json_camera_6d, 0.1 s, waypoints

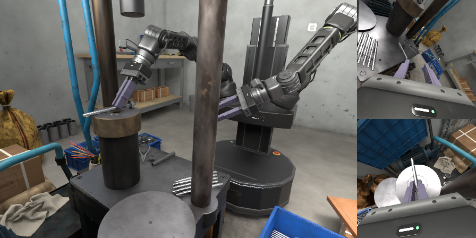R -196 -48 620, -46 88 -11, -65 -24 72, 11. L 156 -25 757, -82 38 42, -3 -76 65, 46. Camera 432, 2 -95 -31
{"right": {"position": [-0.196, -0.048, 0.620], "rotation": [-0.608, -0.406, -0.683, -0.648, -0.244, 0.722], "gripper": 0.011}, "left": {"position": [0.156, -0.025, 0.757], "rotation": [-0.565, -0.526, -0.636, -0.026, -0.759, 0.650], "gripper": 0.046}}

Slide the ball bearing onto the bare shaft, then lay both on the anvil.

{"right": {"position": [-0.195, -0.048, 0.621], "rotation": [-0.608, -0.406, -0.683, -0.648, -0.244, 0.722], "gripper": 0.000}, "left": {"position": [0.155, -0.025, 0.758], "rotation": [-0.566, -0.530, -0.632, -0.030, -0.753, 0.657], "gripper": 0.046}}
